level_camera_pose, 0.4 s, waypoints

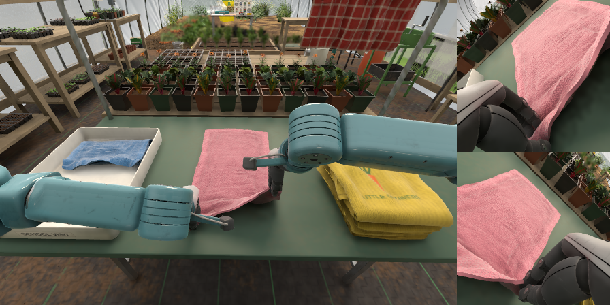R 108 361 297, 0 99 -13, 7 13 99, 0, tips 16 40 125, 21 50 126, 3 49 125. L -86 435 260, 0 100 -1, 14 -1 -99, 12, tips 15 -33 125, 21 -61 125, 5 -60 125. Base. Head 0 40. Camera 452, 0 64 77, 100 0 0
R527590324500599487507513599000t500500500i500500500m500500500 L479609315500600499514499401012t500500500i500500500m500500500 B500500500 E500500

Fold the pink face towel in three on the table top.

Rt504534483i497478489m501491495 L478610316500600498514498401000t499492500i500508500m500507501
